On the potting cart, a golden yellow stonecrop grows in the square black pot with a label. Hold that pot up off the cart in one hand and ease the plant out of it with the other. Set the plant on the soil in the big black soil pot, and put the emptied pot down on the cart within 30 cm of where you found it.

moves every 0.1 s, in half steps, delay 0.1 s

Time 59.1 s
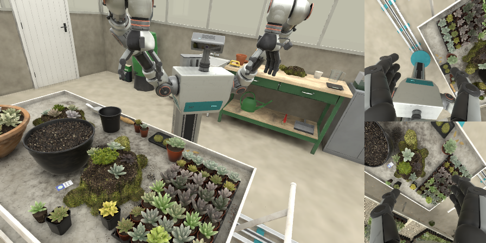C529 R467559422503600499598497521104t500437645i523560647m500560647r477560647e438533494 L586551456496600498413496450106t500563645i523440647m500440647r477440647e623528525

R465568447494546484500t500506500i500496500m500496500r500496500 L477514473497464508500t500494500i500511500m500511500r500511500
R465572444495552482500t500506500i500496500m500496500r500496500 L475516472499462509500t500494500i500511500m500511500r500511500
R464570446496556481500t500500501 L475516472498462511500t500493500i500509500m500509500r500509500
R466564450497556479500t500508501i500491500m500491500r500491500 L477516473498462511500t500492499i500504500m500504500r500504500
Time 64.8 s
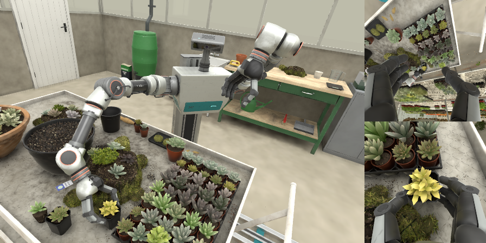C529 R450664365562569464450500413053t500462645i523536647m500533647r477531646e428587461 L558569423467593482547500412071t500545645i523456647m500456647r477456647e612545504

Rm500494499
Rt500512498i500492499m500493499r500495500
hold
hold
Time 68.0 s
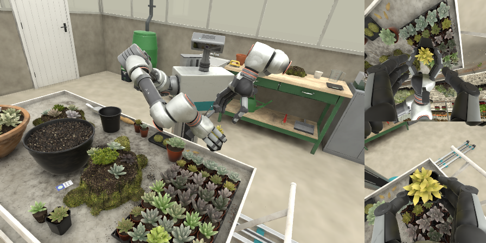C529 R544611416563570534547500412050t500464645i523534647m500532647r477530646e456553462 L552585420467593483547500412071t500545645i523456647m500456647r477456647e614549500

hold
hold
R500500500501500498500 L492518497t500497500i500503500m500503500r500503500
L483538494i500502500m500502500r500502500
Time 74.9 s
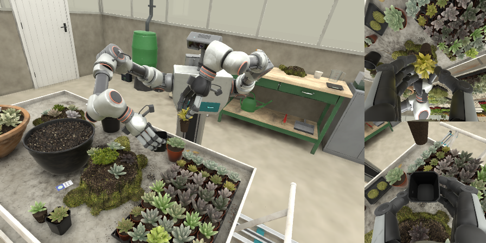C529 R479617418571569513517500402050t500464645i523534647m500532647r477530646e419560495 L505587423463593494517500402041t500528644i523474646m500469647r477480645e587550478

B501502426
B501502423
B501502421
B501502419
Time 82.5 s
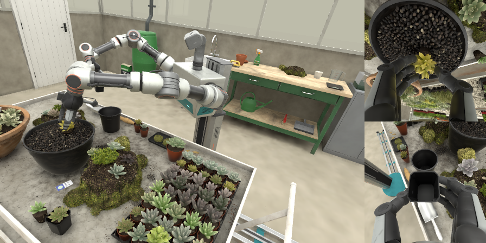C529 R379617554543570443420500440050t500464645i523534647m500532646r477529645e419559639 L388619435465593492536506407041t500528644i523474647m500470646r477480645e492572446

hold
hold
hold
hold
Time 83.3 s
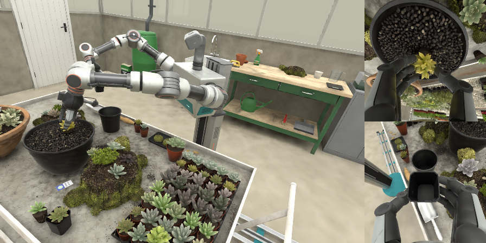C529 R379617554543570443420500440050t500464645i523534647m500532646r477529645e419559639 L388619436465593492536506407041t500528644i523474647m500470646r477480645e492572446

hold
hold
hold
L501500498
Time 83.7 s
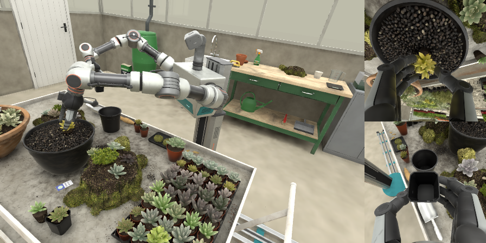C529 R379617554543570443420500440050t500464645i523534647m500532646r477530646e419559639 L388619436465593492536506407041t500528644i523474647m500470646r477480645e492572446

hold
hold
hold
hold
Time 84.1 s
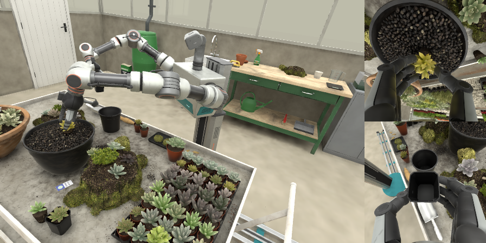C529 R379617554543570443420500440050t500464645i523534647m500532646r477530646e419559639 L389619435465593492536506407041t500528644i523474647m500470646r477480645e492572446

hold
hold
hold
hold
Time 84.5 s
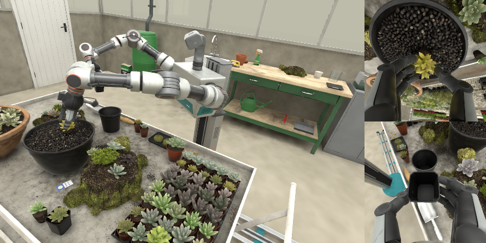C529 R379617554543570443420500440050t500464645i523534647m500532646r477530646e419559639 L389619435465593492536506407041t500528644i523474647m500470646r477480645e492572446

hold
Lt500492499i500504499m500509499
Lt500498500i500501500m500503500
Lt500501500i500499500m500499500r500499500
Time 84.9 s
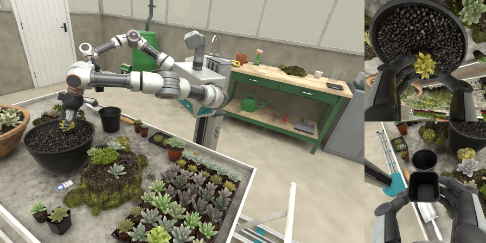C529 R379617554543570443420500440050t500464645i523534647m500532646r477530646e419559639 L389619435465593492536506407041t500529645i523474647m500469646r477480645e492572446

Lt500501500i500498500m500499500r500498500
Lt500502500i500498500m500498500r500497500
Lt500502500i500497500m500498500r500497500
Lt500506500i500492500m500494500r500491501
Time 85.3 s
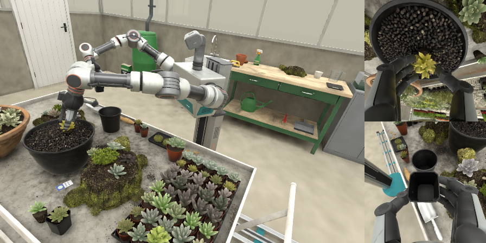C529 R379617554543570443420500440050t500464645i523534647m500532646r477530646e419559639 L389619435465593492536506407046t500531645i523472647m500467647r477478645e492572446

Lt500512500i500487500m500487500r500484501
Lt500516500i500484499m500484500r500479501
Lm500489500
Lm500496500r500490500
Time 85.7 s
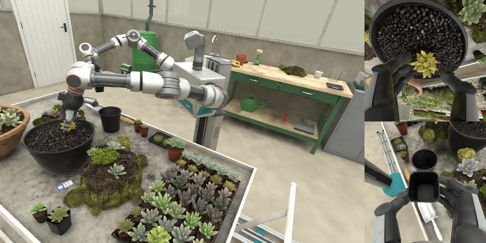C529 R379617554543570443420500440050t500464645i523534647m500532646r477530646e419559639 L389619435465593492536506407065t500539645i523461647m500457647r477464646e492572446

Li500497500m500501500
hold
hold
hold
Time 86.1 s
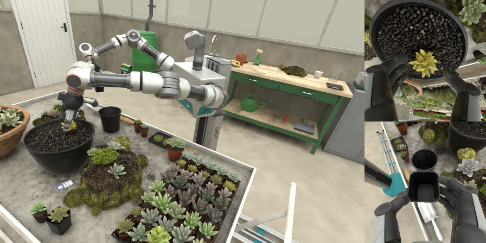C529 R379617554543570443420500440050t500464645i523534647m500532646r477530646e419559639 L389619435465593492536506407076t500547645i523454647m500453647r477455646e492572446

hold
hold
hold
hold
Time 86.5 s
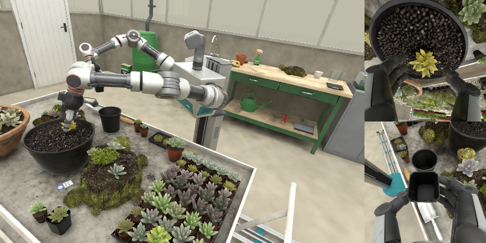C529 R379617554543570443420500440050t500464645i523534647m500532646r477530646e419559639 L389619435465593492536506407076t500547645i523454647m500454647r477455646e492572446

hold
L502496501
L506482502
L515464503
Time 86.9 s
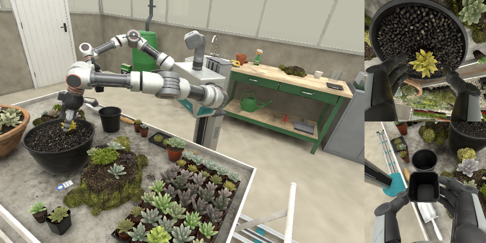C529 R379617554543570443420500440050t500464645i523534647m500532646r477530646e419559639 L389618435465593492536506407076t500547645i523454647m500454647r477455646e492571446

L532450506
L547450509
L565466513
L579484518
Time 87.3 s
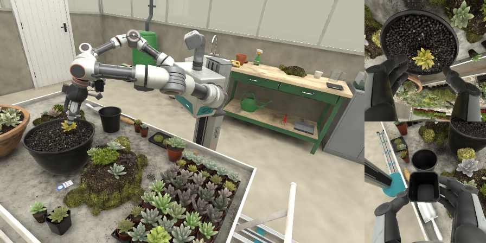C529 R379617554543570443420500440050t500464645i523534647m500532646r477530646e419559639 L397608437464593492536506407076t500547645i523454647m500454647r477455646e503562441

L585494516
L580498516
L570498514e563478476
L555500511
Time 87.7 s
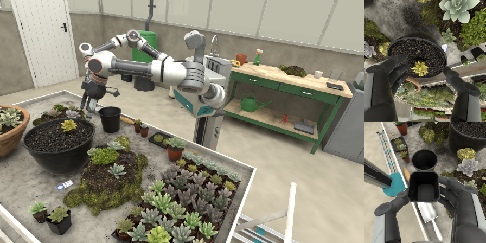C529 R380617554543570443420500440050t500464645i523534647m500532646r477530646e419559639 L415607441464593492536506407076t500547645i523454647m500454647r477455646e519556433

L529500507
hold
hold
hold
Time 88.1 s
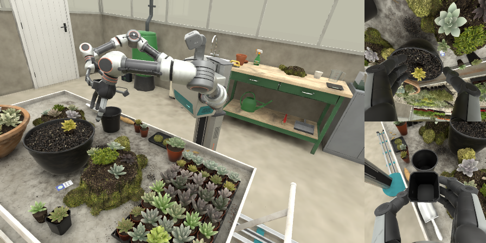C529 R379617554543570443420500440050t500464645i523534647m500532646r477530646e419559639 L420607442464593492536506407076t500547645i523454647m500454647r477455646e522555432

hold
hold
hold
hold
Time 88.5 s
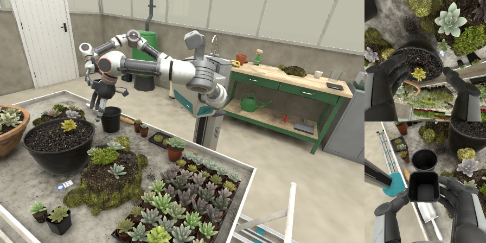C529 R379617554543570443420500440050t500464645i523534647m500532646r477530646e419559639 L420607442465593492536506407076t500547645i523454647m500454647r477455646e522555432

hold
hold
hold
hold
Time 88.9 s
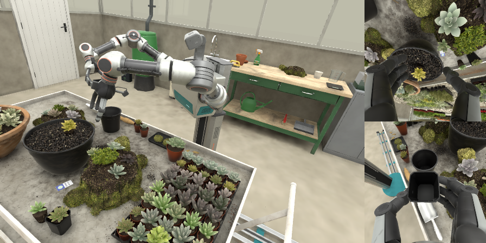C529 R379617554543570443420500440050t500464645i523534647m500532646r477530646e419559639 L420607442465593492536506407076t500547645i523454647m500454647r477455646e522555432

B500500503
B500500508
B500500515
B500499523
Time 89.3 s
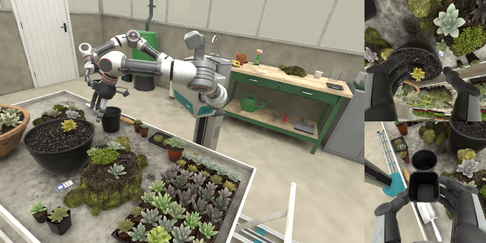C529 R380617552544570443421500438050t500464645i523534647m500532646r477530646e417559636 L422607440465593491538506408076t500547645i523454647m500454647r477455646e526555432

B500499530
B501499537
B501499544
L501502498 B501499550
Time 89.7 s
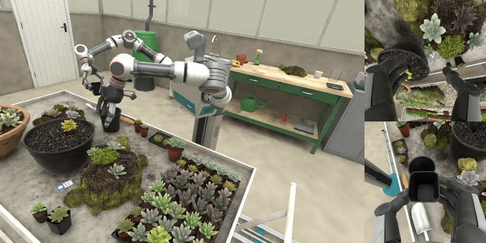C529 R381617538549570447427500432050t500464645i523534647m500532646r477530646e412559627 L433607431466593489545506411076t500547645i523454647m500454647r477455646e536555431

B501499555
B500498560
B500498565
B501498570
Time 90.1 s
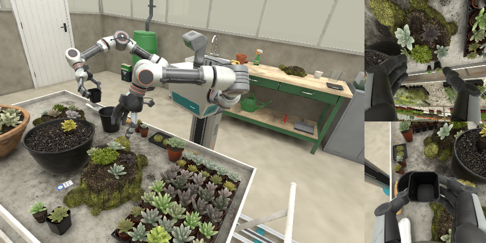C529 R390617508558570458441500419050t500464645i523534647m500532646r477530646e402559597 L461607412468593482561506421076t500547645i523454647m500454647r477455646e566555433

B501498574
B500498576
B500497578
B501497581
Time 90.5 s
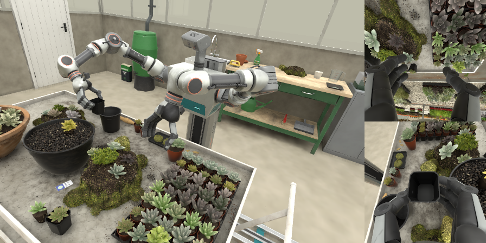C529 R404617479565570470458500409050t500464645i523534647m500532646r477530646e399559573 L493607399473593477576506435076t500547645i523454647m500454647r477455646e588555440

B500497582
B499498582
B500498582
B500497582
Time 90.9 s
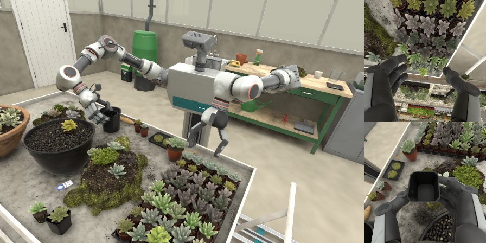C529 R430617448571570488482500402050t500464645i523534647m500532646r477530646e402559538 L536607393479593470590506456076t500547645i523454647m500454647r477455646e619555456

B499497580
B499498577
B499498574
B499498572
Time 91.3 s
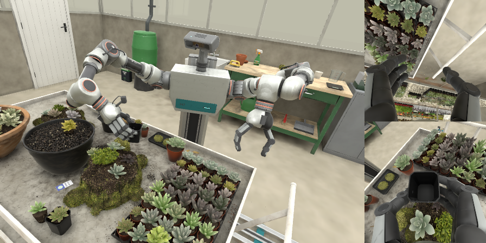C529 R467617423571570507510500401050t500464645i523534647m500532646r477530646e417559498 L584607400488593466598506482076t500547645i523454647m500454647r477455646e648555485

B499498568
B499498563
B499498557
B499499552
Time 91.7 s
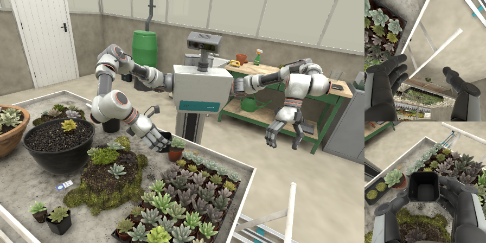C529 R498617412568570522530500405050t500464645i523534647m500532646r477530646e433559476 L617607413495593464600506503076t500547645i523454647m500454647r477455646e662555509

B499499546
B500499540
B500500533
B500500526
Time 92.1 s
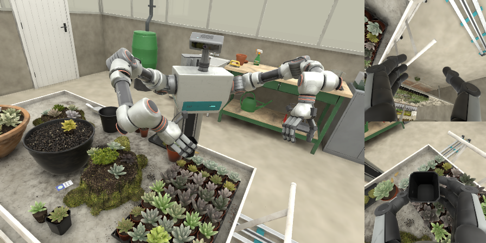C529 R520617408565570531543500410050t500464645i523534647m500532646r477530646e446559463 L638607425500593464599506516076t500547645i523454647m500454647r477455646e669555525

B500499519
B499500512
hold
hold
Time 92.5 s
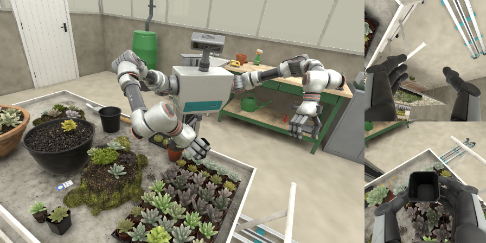C529 R528617408563570534547500412050t500464645i523534647m500532646r477530646e450559460 L645607430502593464598506521076t500547645i523454647m500454647r477455646e671555530

hold
hold
hold
hold
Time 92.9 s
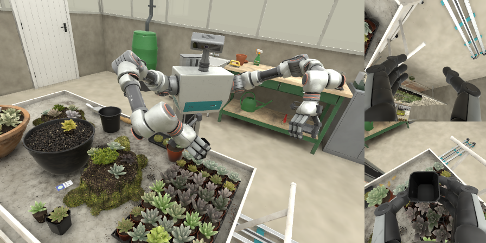C529 R528617408563570534547500412050t500464645i523534647m500532646r477530646e450559460 L645607430502593464598506521076t500547645i523454647m500454647r477455646e671555530

R482500491500504500500
R461500480500510500500
R443500470500516500500
R431500463500522500500
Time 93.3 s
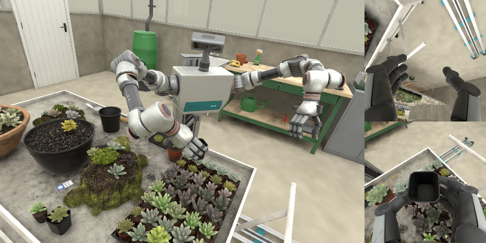C529 R524617405564570532544500410050t500464645i523534647m500532646r477530646e448560461 L645607430502593464598506521076t500547645i523454647m500454647r477455646e671555530

R417500456500532500500
R405500451500540500500
R402500449500546500500e443510530
R402500449499548502500e446508532
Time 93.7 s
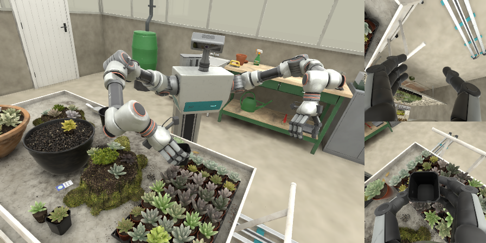C529 R503617394571569513517500402050t500464645i523534647m500532646r477530646e435562467 L645607430502593464598506521076t500547645i523454647m500454647r477455646e671555530

R402500449499548502500e463494531
R404500450499550502500e483476530
R402500449499550502500e497470524
R399504447499548502500e504474512
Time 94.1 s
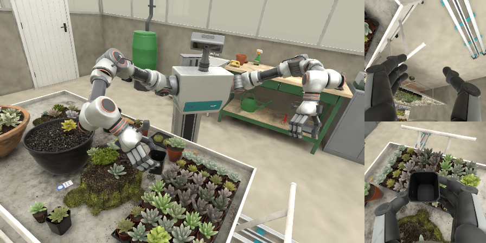C529 R481617382570570486480501402050t500464645i523534647m500532646r477530646e430559473 L645607430502593464598506521076t500547645i523454647m500454647r477455646e671555530

R400518445499542502500e503494499
R404534446501536503500i500493498m500494499r500495499e500516488
R416560453502524501500e496540476
R432580461499512502500
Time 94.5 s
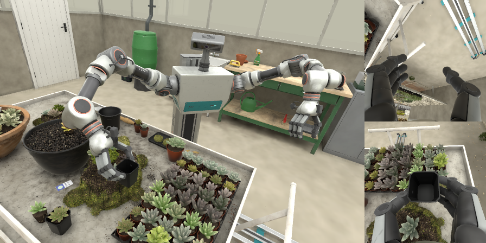C529 R462620371564570468454501411050t500464645i523534647m500532646r477530646e430560472 L645607431502593464598506521076t500547645i523454647m500454647r477455646e671555530

R452600471
R471612482
R488608492
R497598498
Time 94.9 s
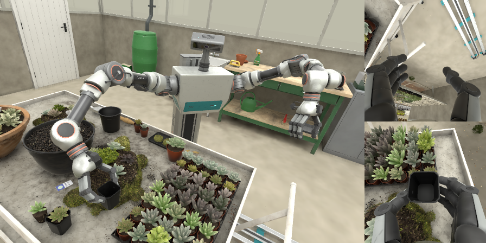C529 R451641365562570465450501413050t500464645i523534646m500532646r477530646e429574465 L645607430502593464598506521076t500547645i523454647m500454647r477455646e671555530

R500582500
R500566500e510528485
R502548501e511518486
R502532501
